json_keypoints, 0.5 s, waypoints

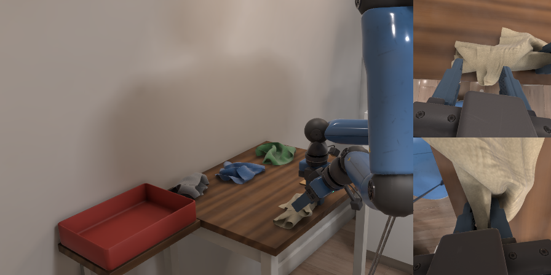R 389 -52 16, 0 0 -100, 100 8 0, 25. L 341 81 73, 68 -3 -73, -5 -100 -1, 56. Base. Camera -336 1121 702, 67 -66 -33, -71 -70 -5
{"right": {"points": [388.3, -51.9, 135.7, 366.3, -53.9, 15.6, 410.8, -50.5, 15.7]}, "left": {"points": [259.8, 84.9, 161.5, 339.3, 43.7, 73.1, 343.1, 119.2, 73.6]}, "base": [0.0, 0.0, 0.000]}

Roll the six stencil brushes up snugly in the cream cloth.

{"right": {"points": [388.4, -52.1, 135.5, 367.0, -54.0, 15.5, 410.4, -50.7, 15.5]}, "left": {"points": [292.6, 102.7, 189.8, 341.4, 52.0, 85.5, 363.5, 124.2, 88.1]}, "base": [0.1, 0.0, 0.000]}
